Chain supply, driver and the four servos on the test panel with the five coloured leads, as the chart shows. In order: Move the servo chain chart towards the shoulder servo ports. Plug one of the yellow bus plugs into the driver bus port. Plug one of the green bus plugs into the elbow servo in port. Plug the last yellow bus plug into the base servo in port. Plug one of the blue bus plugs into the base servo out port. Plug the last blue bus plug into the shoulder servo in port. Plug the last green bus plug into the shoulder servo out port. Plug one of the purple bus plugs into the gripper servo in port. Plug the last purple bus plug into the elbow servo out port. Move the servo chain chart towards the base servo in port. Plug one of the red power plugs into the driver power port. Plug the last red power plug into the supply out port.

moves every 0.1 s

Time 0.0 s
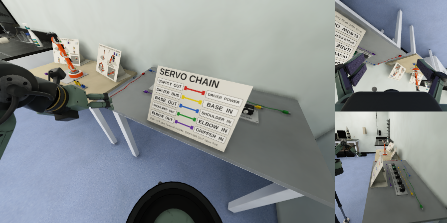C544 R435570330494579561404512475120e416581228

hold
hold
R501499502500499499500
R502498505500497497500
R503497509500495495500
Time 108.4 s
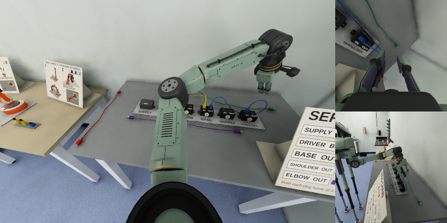C544 R622578375555581519558447562030e508564342

R516509511489494492500
R516509510489494492500
R515511510489494492500e508513501
R514512509488495492500
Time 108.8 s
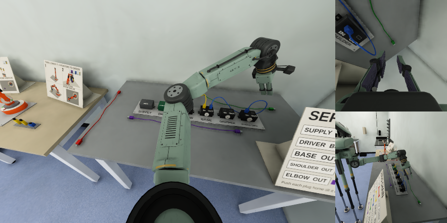C544 R629583379563577510546453575030e513570342

R514512509488494492500
R514513509487494492500
R514513508487494492500
R513514508486493493500
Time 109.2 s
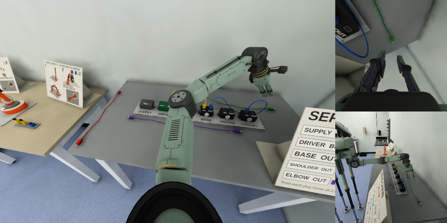C544 R635588383571570501534464587030e517578342

R512515507486493493500
R511516508485493493500
R511516507485493493500
R511517506485493493500
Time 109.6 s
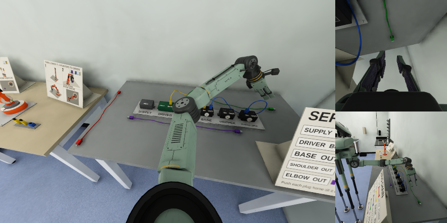C544 R640595386578562494522482596030e521585341

R510518505485493494500
R509518504485492494500e504514499
R508518504485492494500
R507519503484492495500
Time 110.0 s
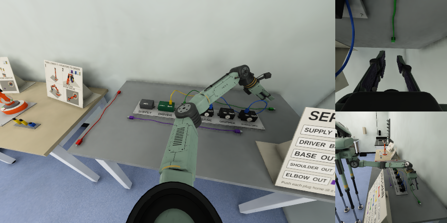C544 R644603388584553490510504599030e524592340

R506519503484492495500
R505515502485492495500
R503512501485492496500
R502506501490494497500
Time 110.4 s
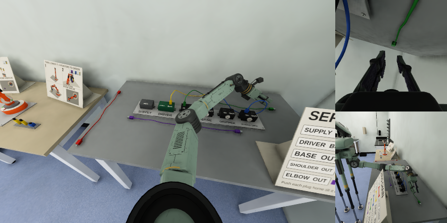C544 R646610389589545488499527596030e524600338

hold
R500500500
hold
hold
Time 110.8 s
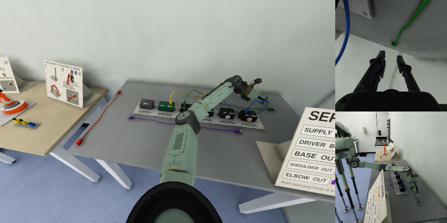C544 R646610389590543489497530595030e524601338

hold
hold
R500501500
hold
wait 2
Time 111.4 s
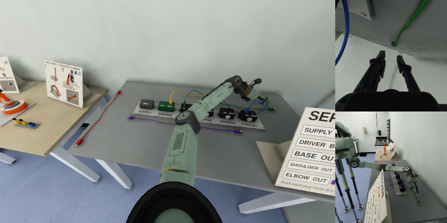C544 R646610389590543489497530595030e524601338

R518508499501501502503
R535516498501501505500
R536518498
R524515500
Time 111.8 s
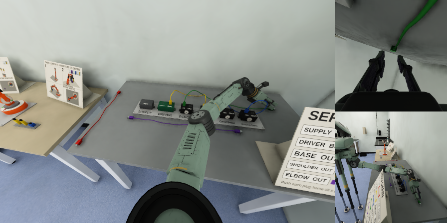C544 R658617389587547488498529596033e538597335

R513513501
R506510501
R502507501
R500504500500500500500
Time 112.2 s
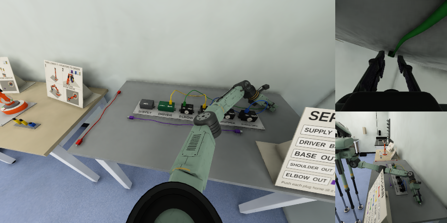C544 R661620389587547488497529596033e543596332

hold
hold
R500500501
R500500501500500500473
hold
